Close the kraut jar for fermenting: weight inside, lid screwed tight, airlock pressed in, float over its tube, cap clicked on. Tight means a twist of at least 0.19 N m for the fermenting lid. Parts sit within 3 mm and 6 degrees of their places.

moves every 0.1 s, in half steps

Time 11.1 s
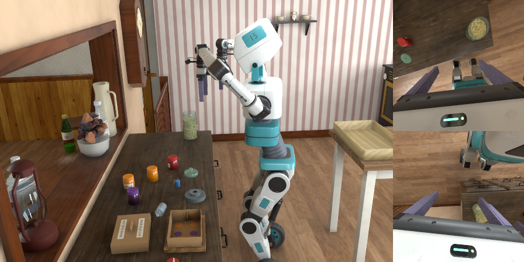C520 R530639825499600498478497402128e590585871 L499638756500600500517500599128e518584685

R477524488487526505500 L489530447500494500460
R467536484478536506500 L483540424500490500500
R458546477470548508500 L480550404500488500500e510532411
R450554474463558508500 L477556395500486500500e516538406
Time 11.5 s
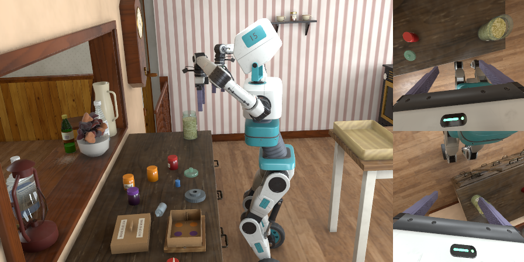C520 R522648820490598480450478416128e590589875 L495647738500600501509499600120e518589669

R445558473458560504500 L478558390498486499500e519546408
R443558474454560502500 L476560389498486499460e521554412
R441556472452560498500 L476560389497486500460e528558417
R442556471453556493500 L478560390497486500477e533560423
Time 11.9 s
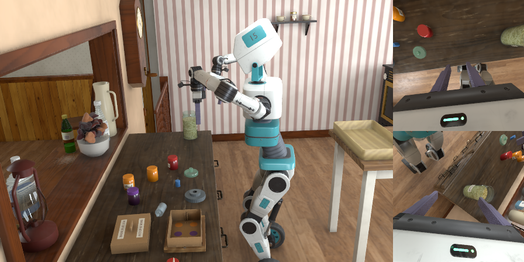C520 R509661814476586455419457460128e590599882 L490661713500600501498499600046e524601649

R445556470451554489500 L478560390498486499500e536564430
R444554472446552486500 L476560389498486499500
R444552472443548484500 L477562392497486500500
R444550472442544481500 L477562395499486502500
